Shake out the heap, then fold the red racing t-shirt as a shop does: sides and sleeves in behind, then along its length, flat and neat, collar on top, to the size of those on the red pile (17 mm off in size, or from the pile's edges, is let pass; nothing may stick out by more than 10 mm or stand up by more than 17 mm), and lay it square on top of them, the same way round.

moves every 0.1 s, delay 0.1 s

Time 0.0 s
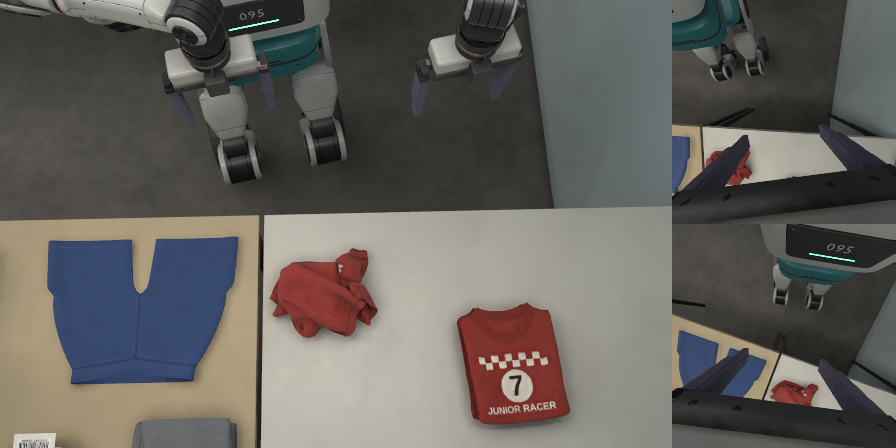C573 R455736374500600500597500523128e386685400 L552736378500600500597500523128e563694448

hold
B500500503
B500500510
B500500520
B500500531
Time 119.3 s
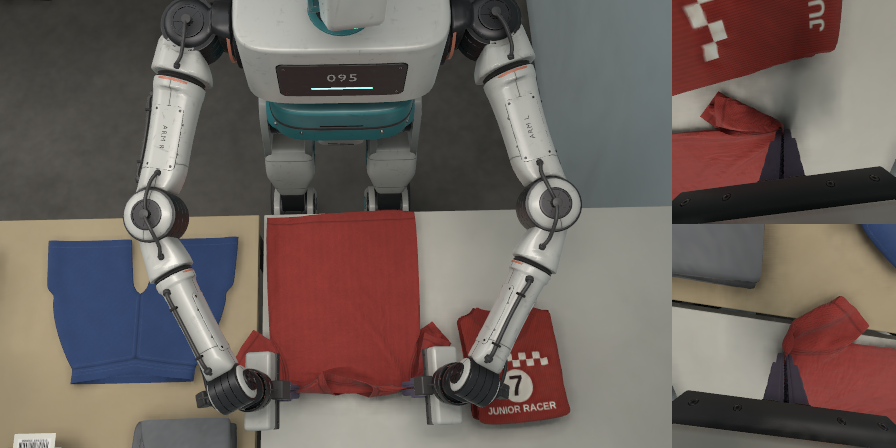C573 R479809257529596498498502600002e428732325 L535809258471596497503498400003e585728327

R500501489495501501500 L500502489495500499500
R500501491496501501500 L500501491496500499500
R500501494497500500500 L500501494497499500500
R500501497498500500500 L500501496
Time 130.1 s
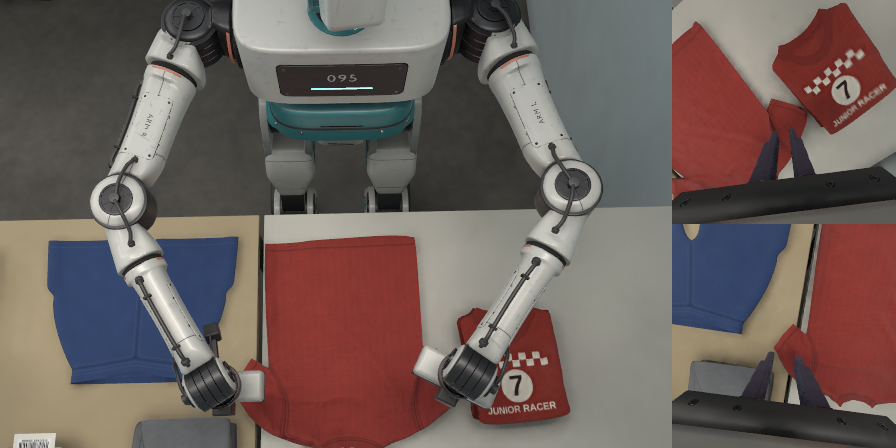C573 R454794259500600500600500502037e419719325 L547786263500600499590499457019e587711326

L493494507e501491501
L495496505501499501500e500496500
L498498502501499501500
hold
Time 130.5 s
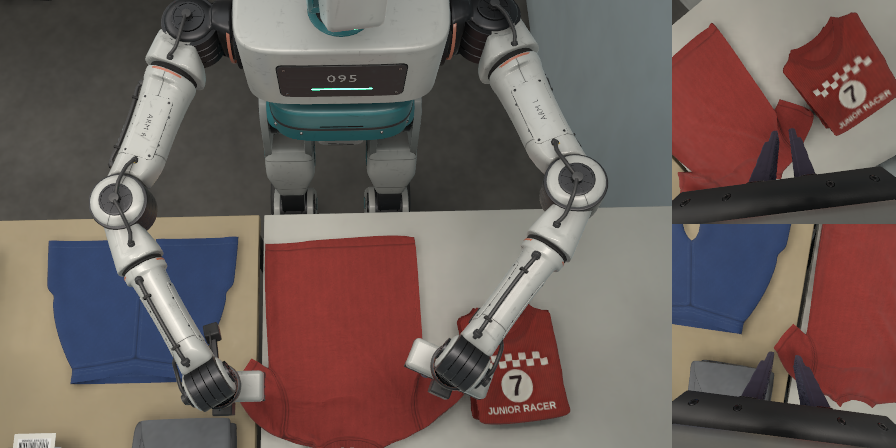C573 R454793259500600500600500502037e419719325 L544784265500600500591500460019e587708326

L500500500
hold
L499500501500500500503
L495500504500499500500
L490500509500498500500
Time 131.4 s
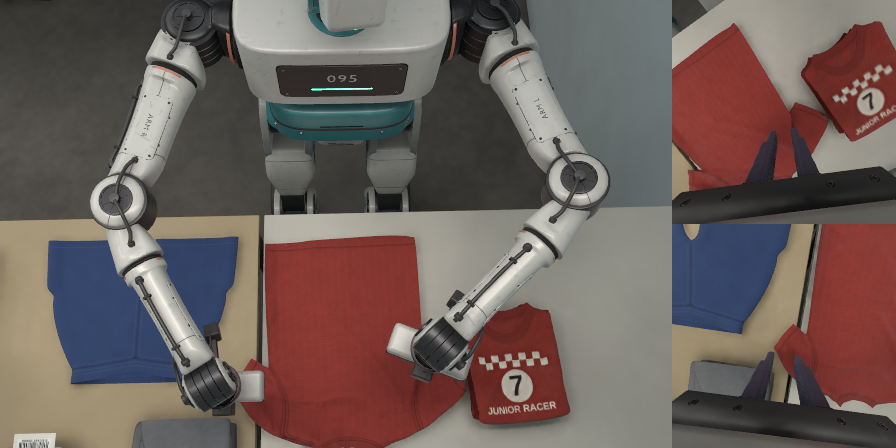C573 R454794259500600500600500502037e419719325 L534784274500600500594500465025e587707326

L468500527500494500500
L468500527500494500504
L468500527501495500500
L468499527501495500500e486495497
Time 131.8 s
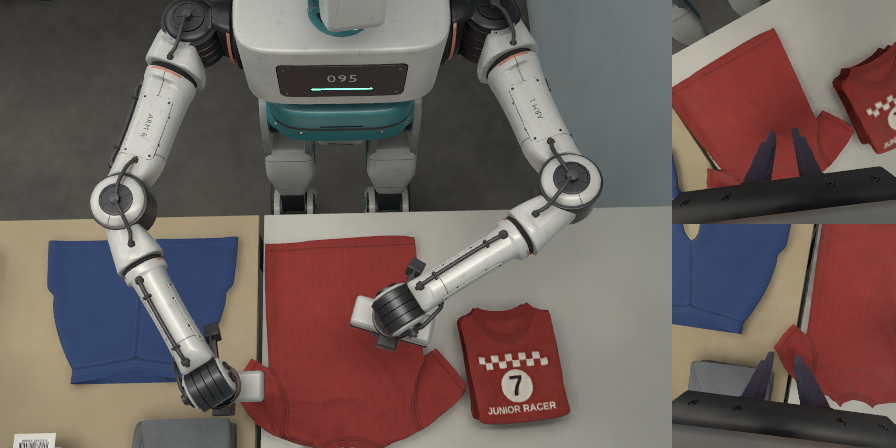C573 R454794259500600500600500502037e419719325 L520784286501600499596499474029e583706325

L468500527500495501500e485494497
L471500524500495501500e486499497
L483500514501497500500e491510497
L494500505501499500503e499520498
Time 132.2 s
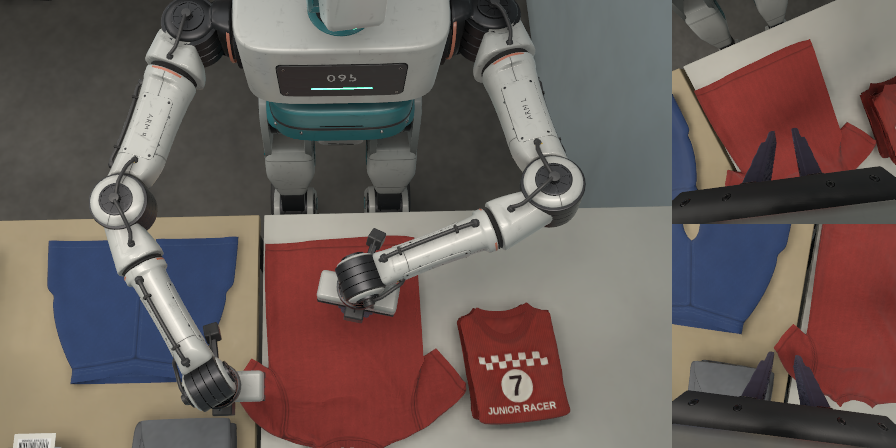C573 R454793259500600500600500502037e419719325 L508783296500600500598500480029e577706324

Le503524499
L501501500500500500505e502523499
L492500506500498500500e496517500
L479500517500496500500
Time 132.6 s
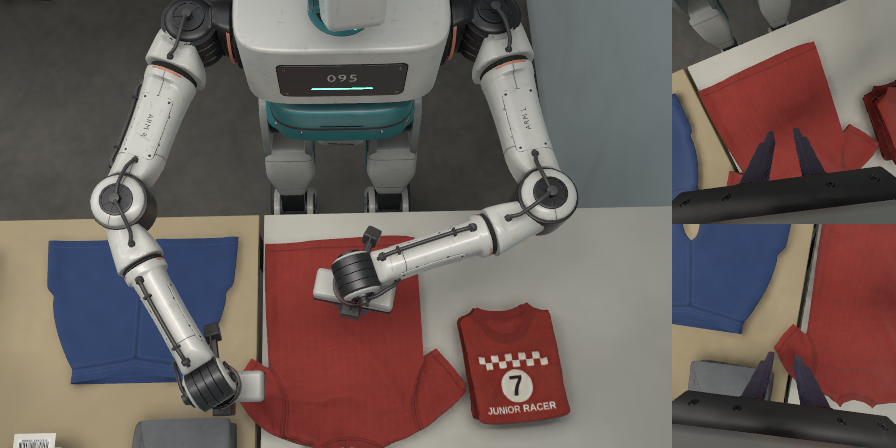C573 R455794259500600500600500502037e419719325 L506784297500600500598500482034e577716323

L470501523500496500500
L468504525500496499500
L469506524500495499500
L470509524500495499500
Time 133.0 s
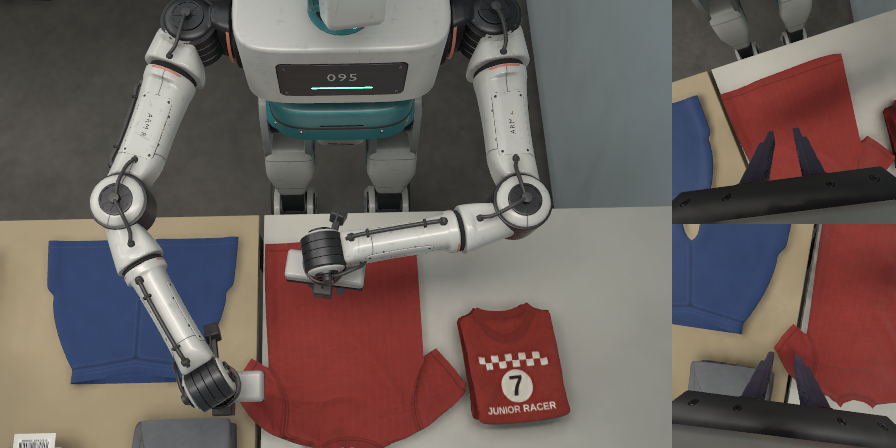C573 R454794259500600500600500502037e419719325 L493785308501600500599499489034e566717322

L469513524500496499500
L469516524500496499500
L470518523500496499500e469506503
L470519522500496499500
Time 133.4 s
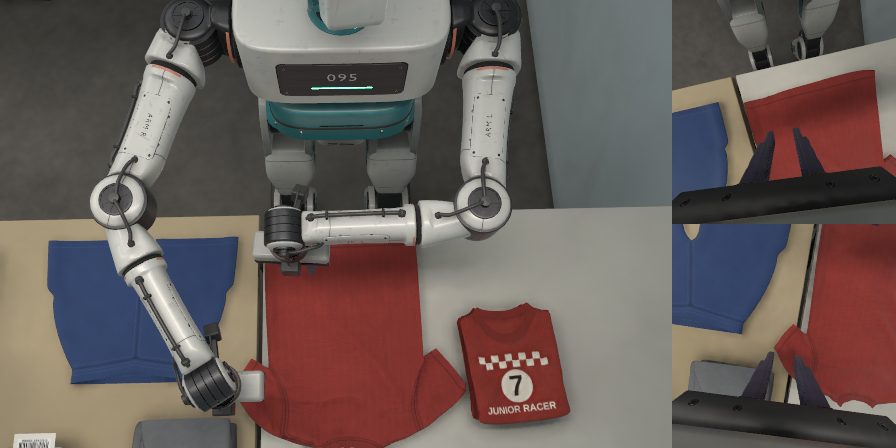C573 R454794259500600500600500502037e419719325 L479792319504600500600497495034e552720323

L472518521500496499500
L475517519500496499500
L480515514499497500500
L485510510499498500500
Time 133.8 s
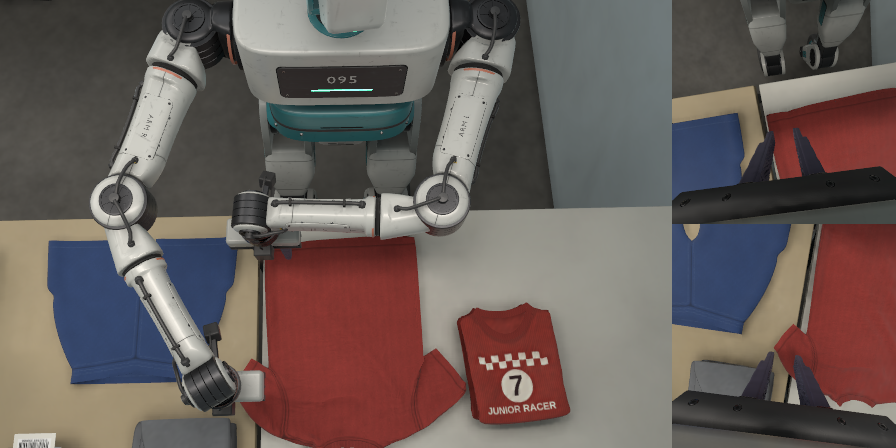C573 R454793259500600500600500502037e419720325 L468800327505600500600495501034e539725327

L492506506
L497502502
hold
hold
R499503500 L500502500
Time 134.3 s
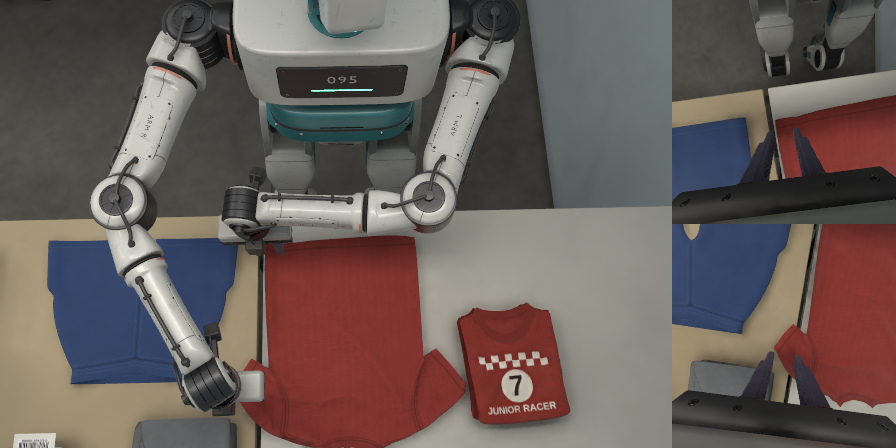C573 R454794259500600500600500502037e419720325 L466801329506600500600494502034e537726327

R499507500 L500504500
R499510500 L501506500
R499513501500500499500 L501507500
R498516501 L500509500
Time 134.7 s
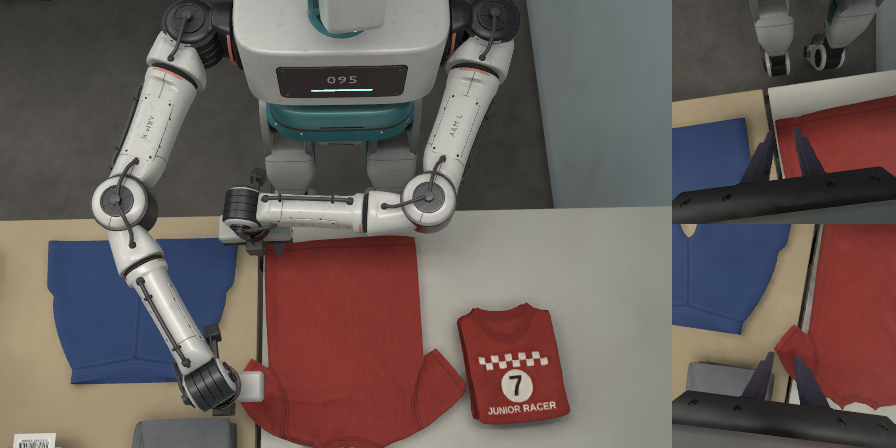C573 R454797259501600500600499502037e419722325 L466803329505600500600495502034e537727328

R497518500500500499500 L500511501
R498519500500500499500 L500511501
R498518500500500499500 L500510500
R498516500500500499500 L500509500
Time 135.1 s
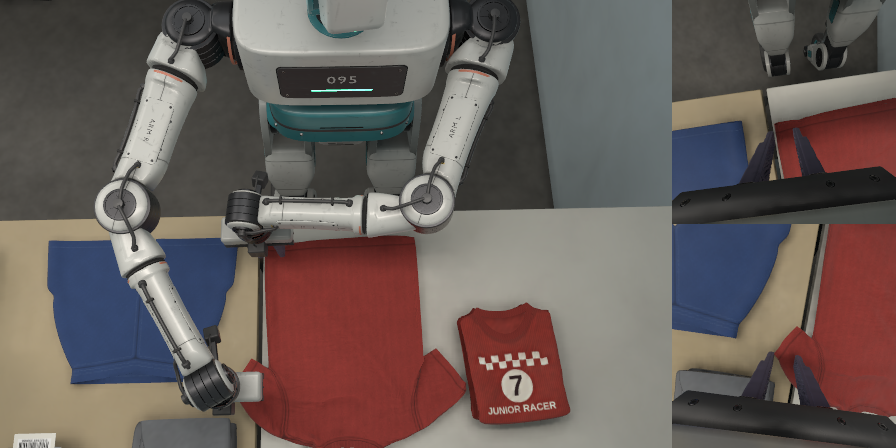C573 R453805259502600500600498502037e419726326 L466808329505600500600495502034e537730328

R498514500 L500508501
R499511500 L500506501
R499507500500500499500 L500504500
R500504500 L500502500
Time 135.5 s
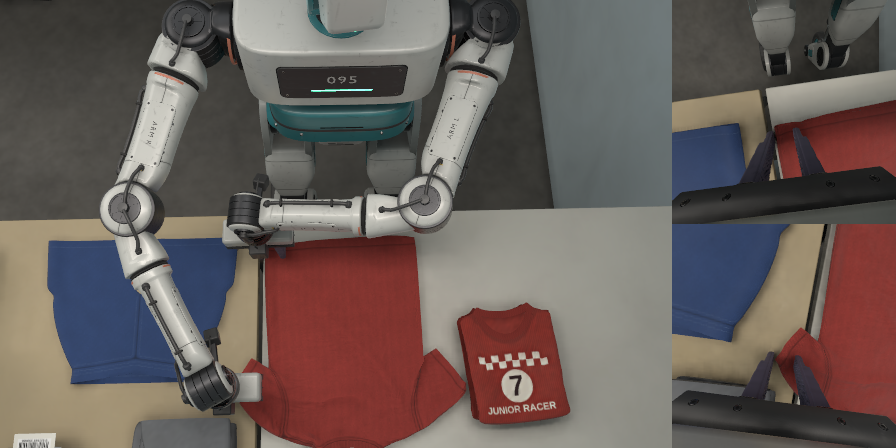C573 R452810259503600500600497502036e419729326 L466811329506600500600494502034e536731329

L500502500
hold
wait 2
R500502501500500501493 L500502500501500500494
R500502501500500501487 L500501500501500500488
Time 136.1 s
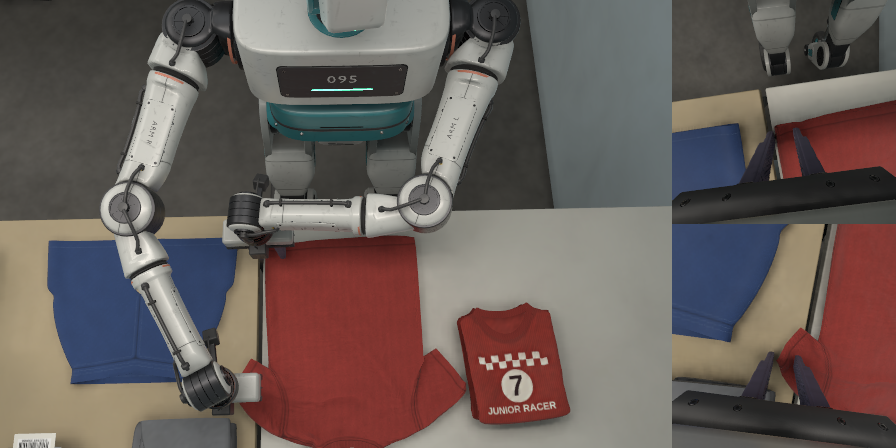C573 R452810259504600500600496502036e419729326 L466811329506600500600494502034e536731329

R501502500 L501501500
R502502500501500500480 L503501500500500501482
R503502501 L504502500
R503502501500500500493 L504502500500500500493
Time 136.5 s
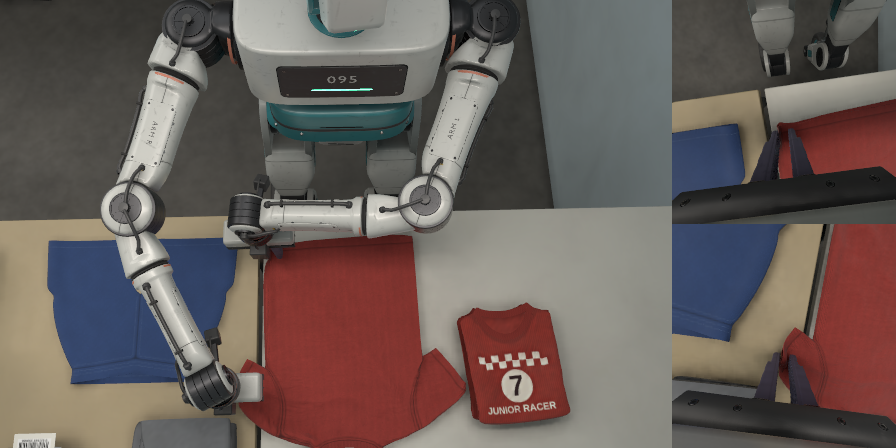C573 R453810259504600500600496502016e420729326 L467811329505600500600495502017e538731328

R504502501 L504502500
R503502501500500500496 L503502500500500500497
R504502500 L504502500
R504502500 L504502499
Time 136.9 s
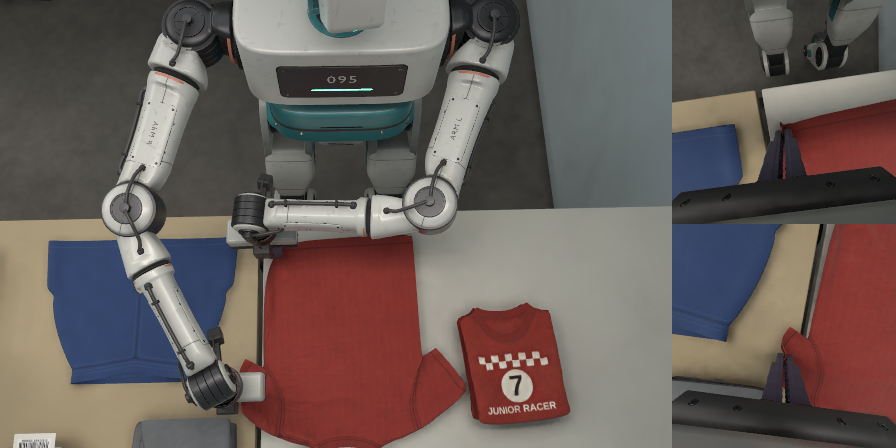C573 R455810259504600499600496502005e420729326 L468811329505600500600495502005e539731328

R504502501 L505502499
R503502501
R502502501501500500490 L503502500
hold
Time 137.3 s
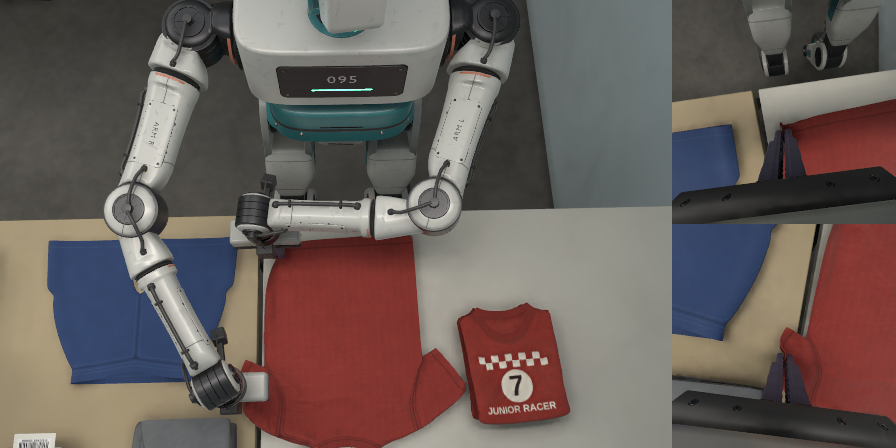C573 R456810259504600500600496502004e421729325 L469811329505600500600495502005e540731327

hold
hold
hold
R504496501500500501500 L502499500500500501500
R507489501499500501500 L503495500500500502500
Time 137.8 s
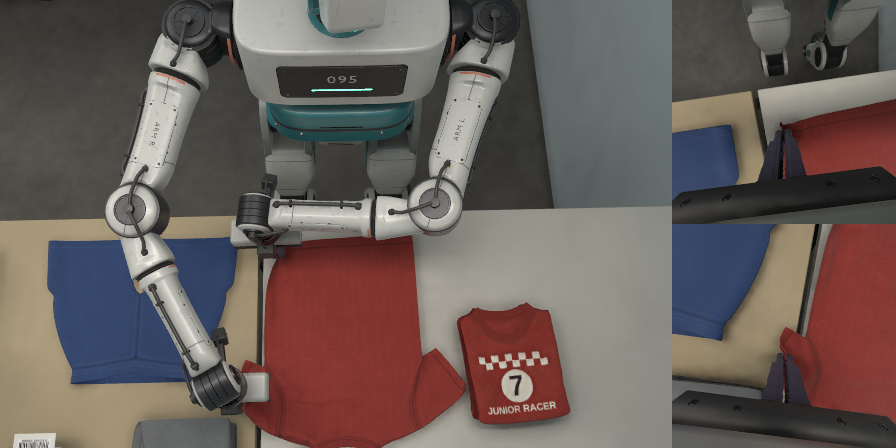C573 R457810259504600500600496502004e421729325 L470810329504600500600496502004e541731327

R509485501498500501500e499489497 L504494499500500503500
R509484500498500501500 L504494500500500504495
R511485501499500501500 L504494500500500504500
R513484501499500501500 L504494500500500504500
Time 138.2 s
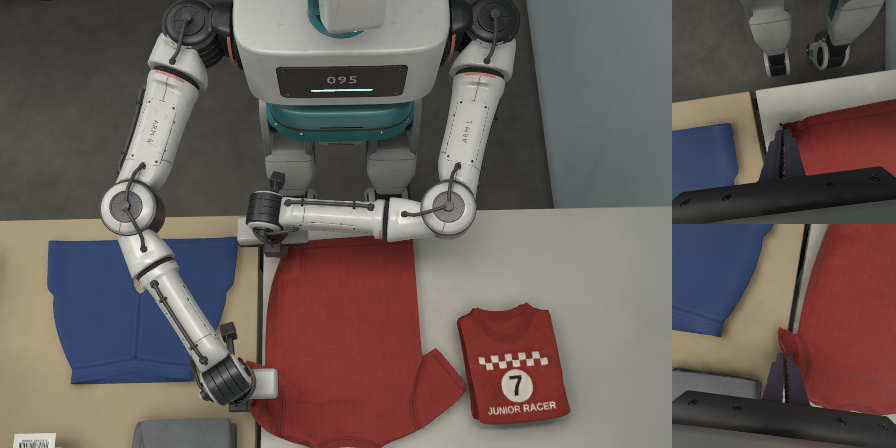C573 R461803259502600497600498502004e421724325 L472808329499600500600501502003e547730325

R514484501498500502500 L504495500500500505500e517495496
R514484500497500502500 L505495500500500505500e516497497
R515485501 L505495501500500505500e517501498
R516486501498500501500 L505495501500500506500e519501498
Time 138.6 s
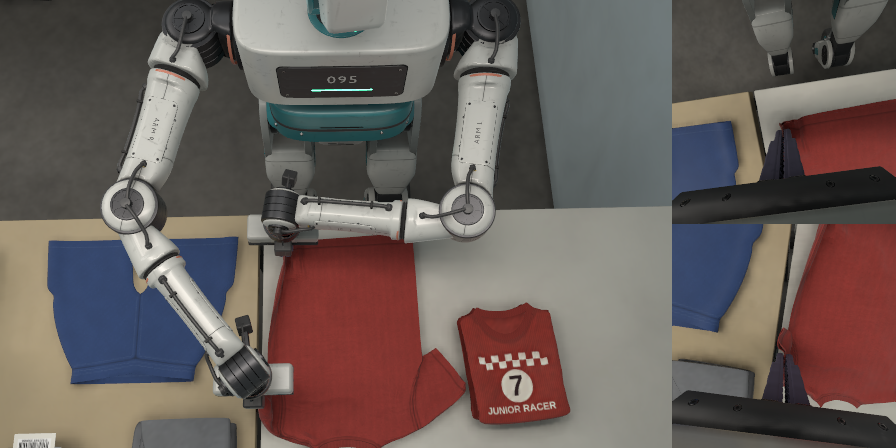C573 R467796260499600494600501502004e423721324 L474805329491600499600509502003e554729324

R517487501497500502500 L506496500500500506500e520500498
R517488501497500502500 L507496500500500506500
R518490501497500502500 L506496500501500506500
R518492501497500502500 L506496500501500506500
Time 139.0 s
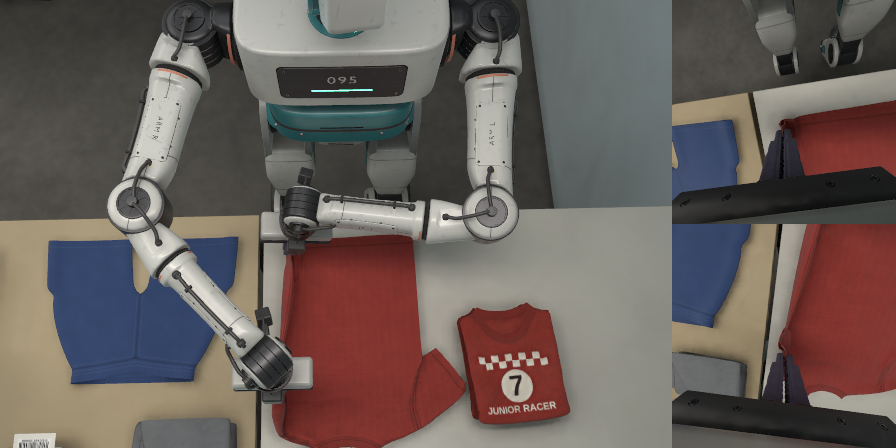C573 R475790260496599489600504502004e427718323 L476803329482598500598518502003e563730324

R519495501498500502500 L506497500500500506500
R518496500497500502500 L506498501500500507500
R518498500497500502500 L507499501500500507500
R519501501497500502500 L507500500500500507500
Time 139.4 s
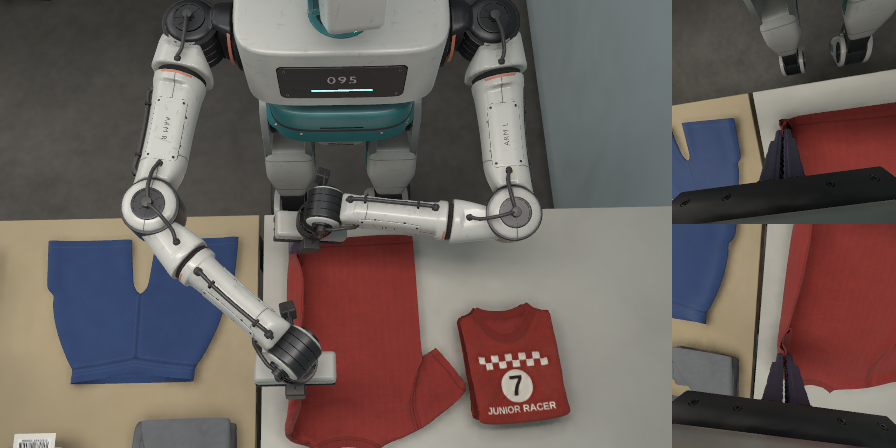C573 R483789260493599485600507502004e433717322 L479802330472596500596528502003e573732325

R519503501497500502500e514496499 L506500500500500507500
R518505501496500502500 L506501501500500507500
R518507501497500502500 L506502500500500507500
R517510501497500502500 L506502500500500507500
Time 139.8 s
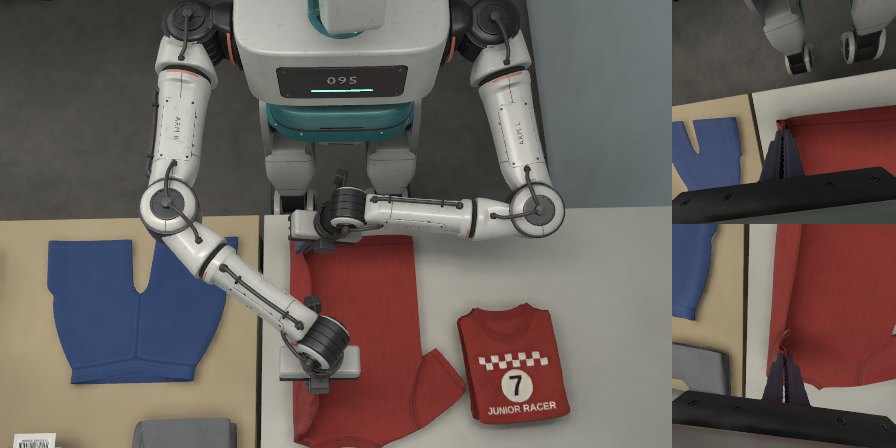C573 R492791261490598480599510501004e440717321 L482802330461592500592539502003e583735327

R517511501496500502500 L506502500500500507500
R516511501496500502500 L506502500500500507500
R516512501497500502500 L506503500500500508500
R515514501497500502500 L505504500500499508500
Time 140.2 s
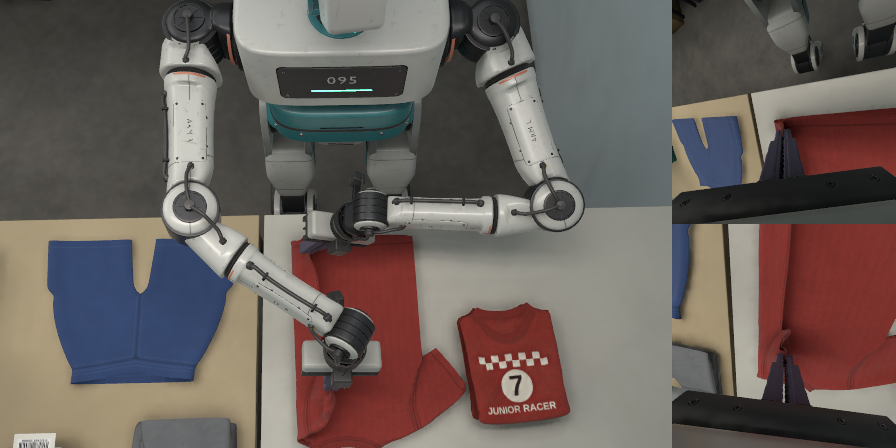C573 R499796261487596475599513500004e448719321 L485804330451587500587549502003e593738332

R513515501496500503500 L504504501500500508500
R512514500496500503500 L504504501499500508500e518503511
R512513500496500502500 L504504500499500508500e517504512
R511513501496500502500 L504503500500500508500
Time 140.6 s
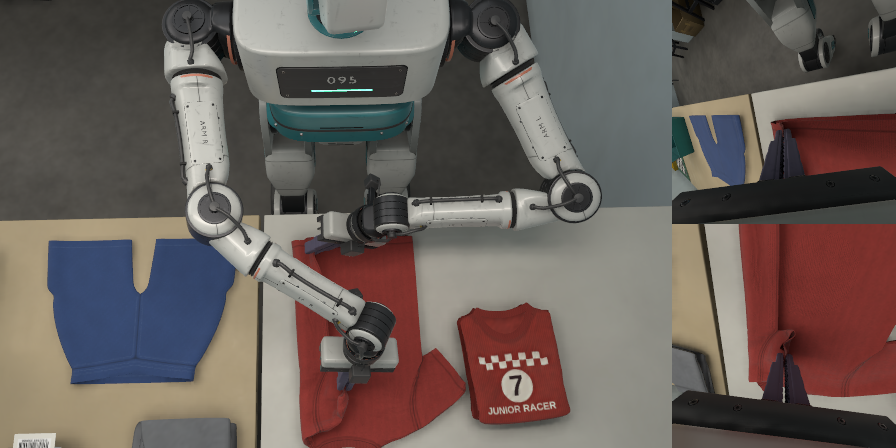C573 R505802261483594470598517499004e455723322 L487805330441581499581559501003e601741337

R508512500496500502500 L503503500500500508500
R507510500497500502500 L503503500500500507500
R504505500 L502502500500500504500
R502501500499500501500
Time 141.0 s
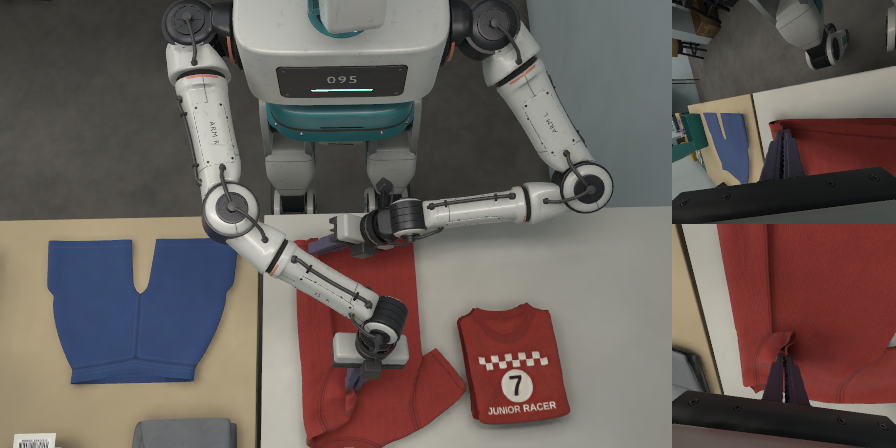C573 R508806262481592466598520498004e459726324 L488806330433574499574567501003e606744342

hold
hold
hold
L502500500
R501500500500500500516 L504500500500500500513
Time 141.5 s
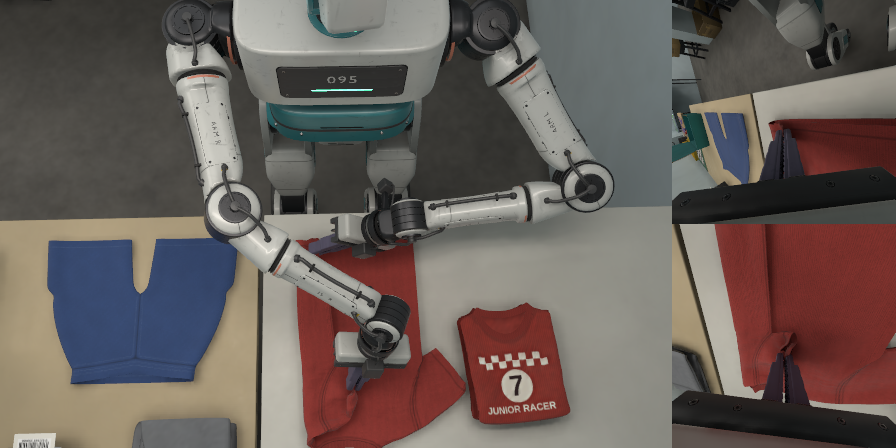C573 R508806261480592465598520498004e460726324 L488806330433575499575567501003e606743342

R503500500 L504499500
R504500501 L502498501
R505500501
R507499500 L501500500
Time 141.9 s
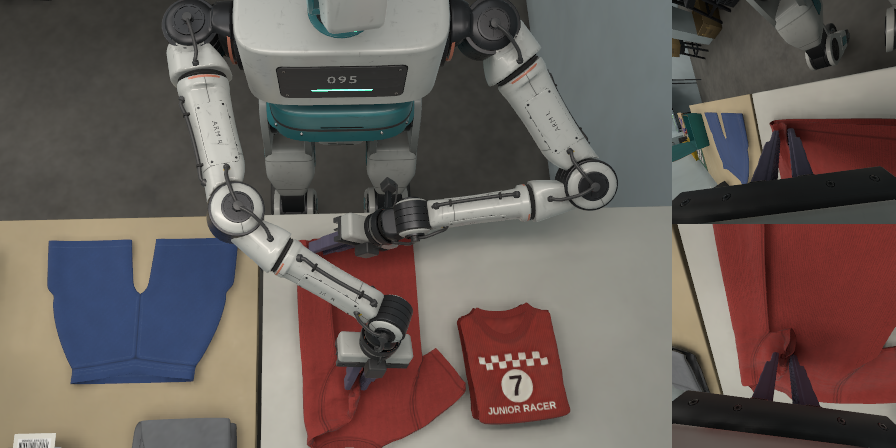C573 R510806262480592465598520498020e461726324 L489806330433575499575567501016e607743342

R509498500 L504499499
R509497500 L507498500
R510493501 L512494501
R510488502 L516491500
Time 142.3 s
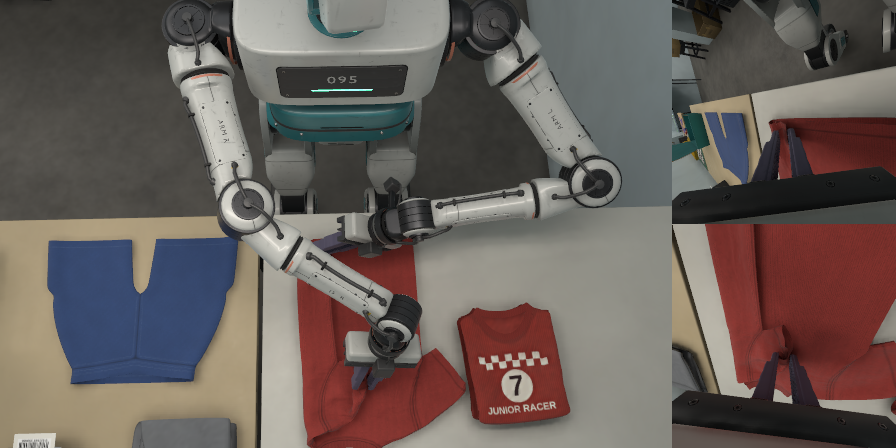C573 R514805262480592466598520498020e466726325 L492805330433575499575567501016e610741344

R505486503501499499500 L515491500
R496487502502500499503 L514492500500500498504
R490482503503500498500 L517489500500500497500
R489477507504500497506e476482493 L523485499500500496507
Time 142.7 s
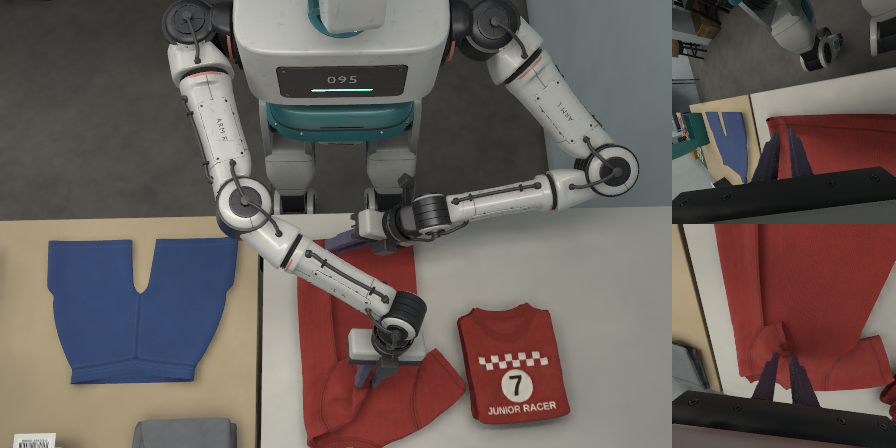C573 R513798263482593468598518499020e462722324 L500800330435576498576565501016e616737347

R487473509505500496500 L528483498501500495500e516478509
R487473512505500496503 L531482496501500494503
R489477514506500495500 L532482495500500494500
R493483516506500496500 L532484495500501494503
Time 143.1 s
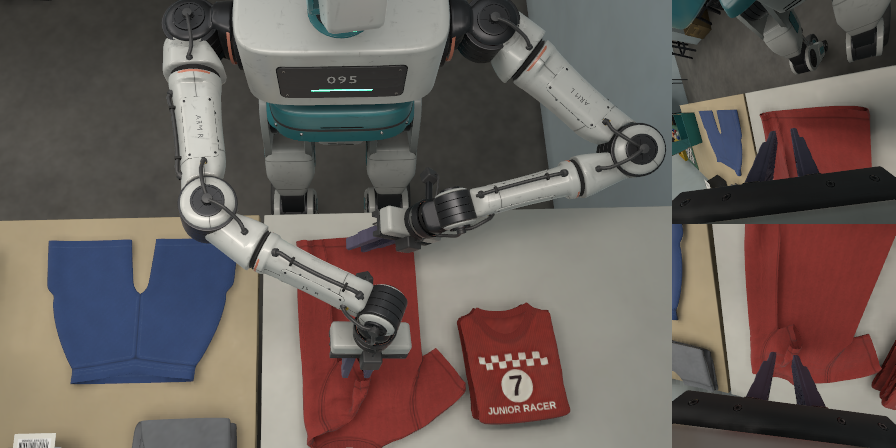C573 R508786268489596475599512500029e450714321 L513792328442581498581558502026e624728353

R496490517505500497500 L531486493500500494500
R499497520505500498500 L530487492501500494500
R500500523505500499500 L529490491501500494500
R503501527504500499503 L529493489500500493503
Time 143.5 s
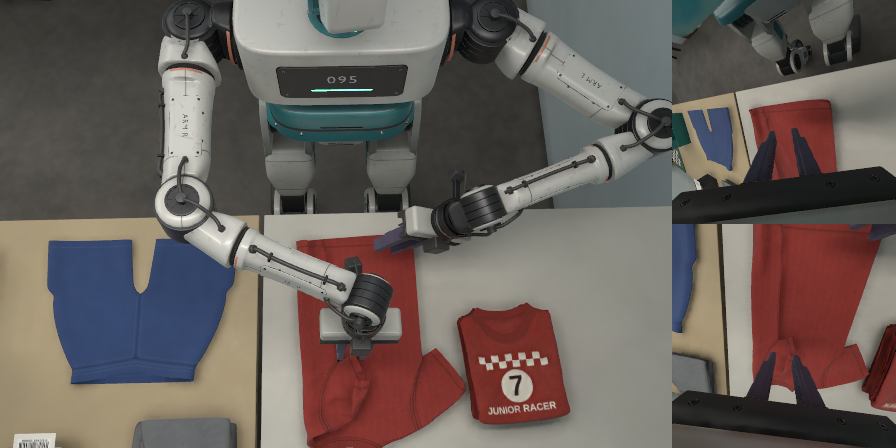C573 R507783277492598482600508501029e444713321 L527786325449586499586551502029e629722359

R504501531504500499500 L531494487500500492500
R504500534504500500500 L532494484500500492500
R505500535504500500500 L533495479500500492500
R507500536504500499504e499499500 L533496475501500492500
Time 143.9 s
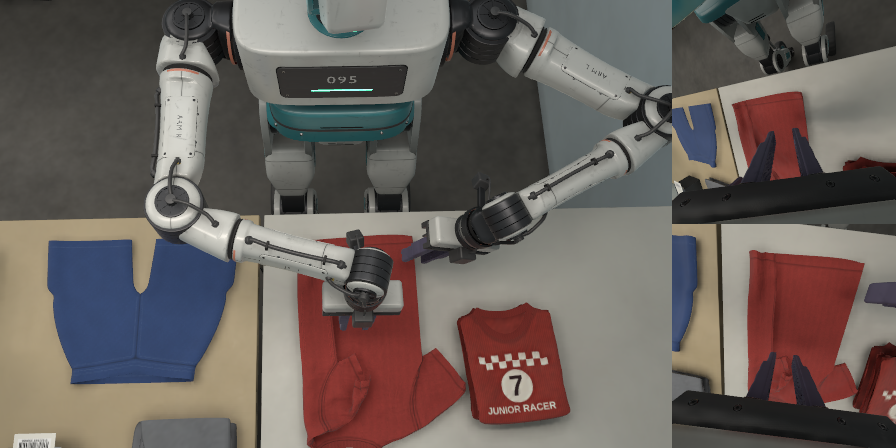C573 R509784292493599487600507502032e441714321 L541784318460591499591540502032e630719361

R508500534505500499500 L532496473501500492500
R508500532505500499500 L530496471500500492503
R508501530504500499500 L527497469500500492500
R509501527503500500500 L524497468500500492504e491492484
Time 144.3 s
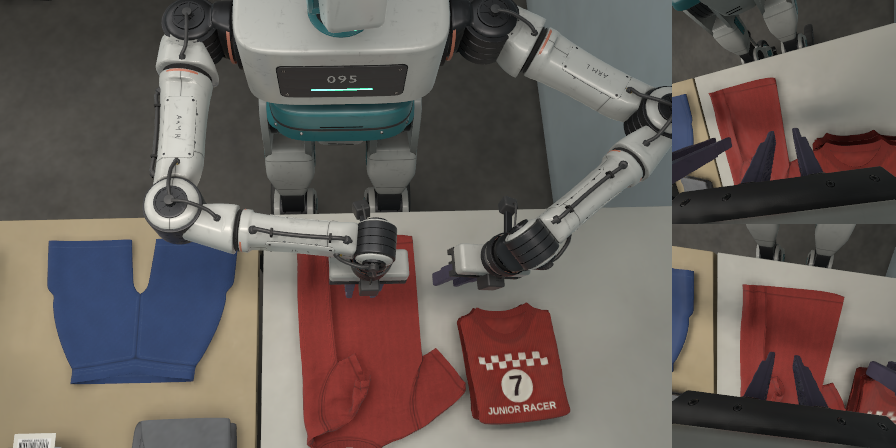C573 R512784306495600493600505502033e441715321 L555782305470596500595530502035e628717357

R511502525503500500500e509501500 L519498468499500492500
R512504524e510501500 L514498468499500492500
R514507522502500500500e514503500 L508500468500500492500
R516510521 L503502469500500493500
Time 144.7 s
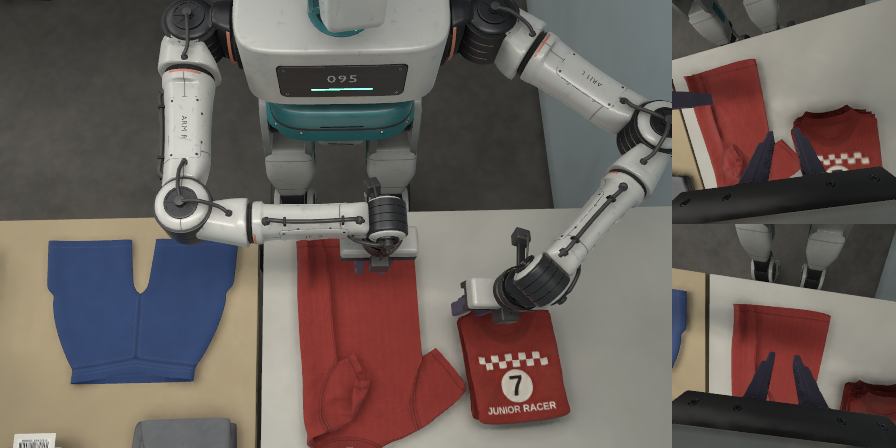C573 R518786317495600496600505502033e446716321 L561781291482598500598518502036e621714348

R519512519502500500500 L501504468499500494500
R521514519 L500506468499500495500
R522515518501500500500 L497509468500500495500
R523516517 L495510467499499495500
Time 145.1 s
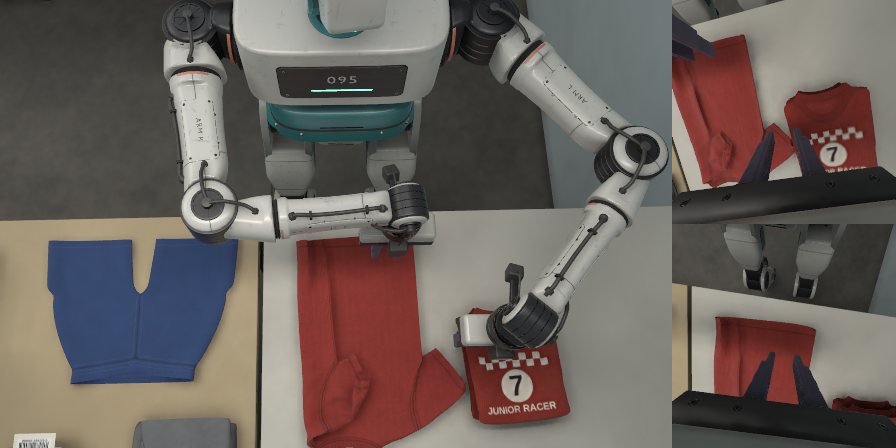C573 R527792326494600498600506502033e456719322 L561784276490599501599510502036e610715338

R522516515501500499500 L493510469499500495500
R520514512 L493510473499500496500
R515510508501500500500 L493508479499500497500
R510507506 L494506485499500498500
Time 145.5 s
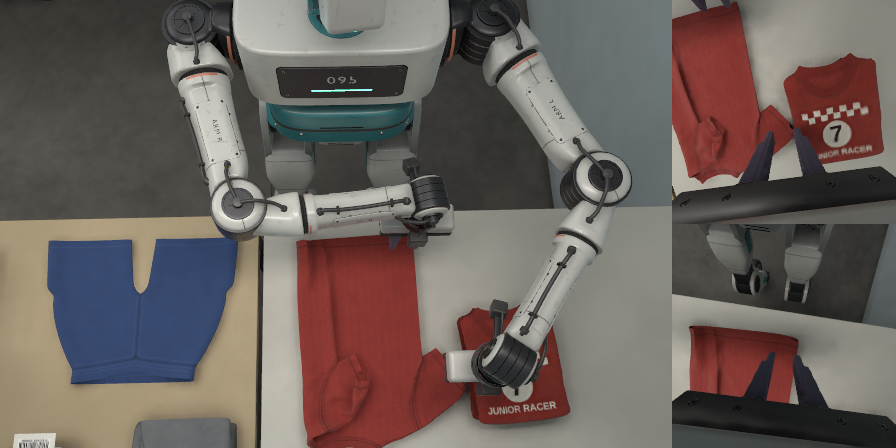C573 R536798331494600500600506502033e465724325 L558788264496600501600504502036e597717330

R505504503 L497503492
hold
hold
hold
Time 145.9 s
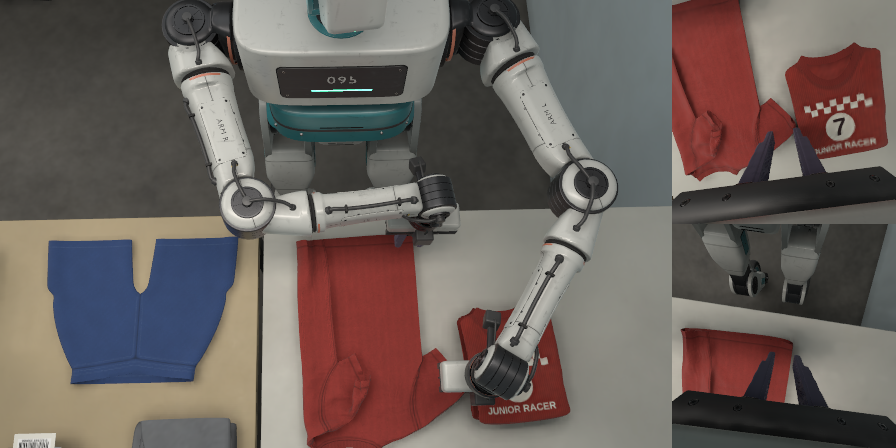C573 R537799332495600500600505502033e466724325 L557789262497600500600503502036e594717329

L493500500499501500497e498495498
L485500499498503499492e494495497
L477500499497506499500
L471501499496508499484
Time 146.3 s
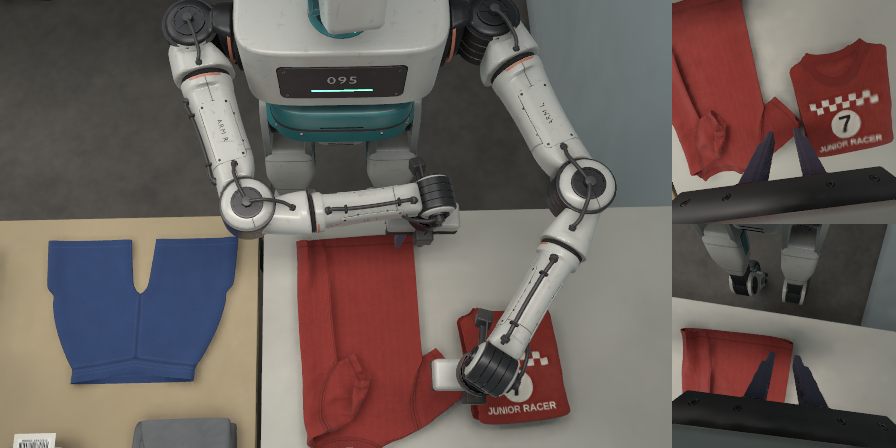C573 R537799332495600500600505502033e466724325 L551789262497600497600502497036e592716328

L465501498495509498500
L461501498494510498492
R500500500 L460502498494511498500
L461503499494511498495
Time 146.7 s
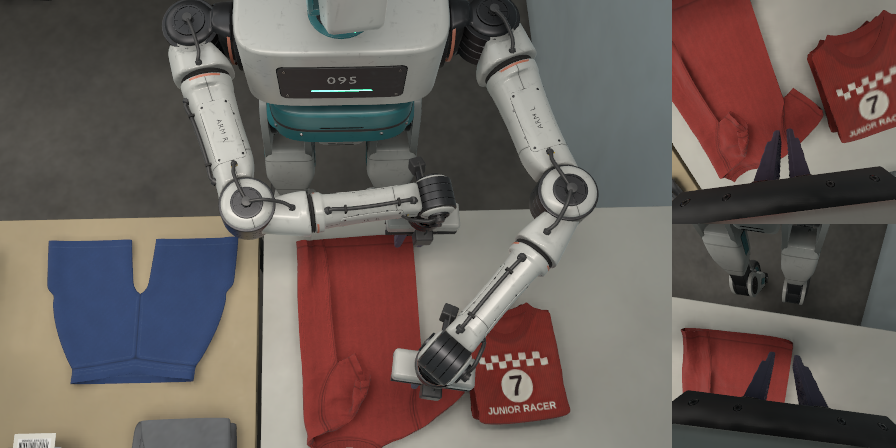C573 R537799332495600500600505502033e466724325 L534789261500599489598498481011e584716325

L462504499494511498500e478498494
L465504499494510498500e480496496
Re500500500 L478501499496506499500e486492497
Le494488499
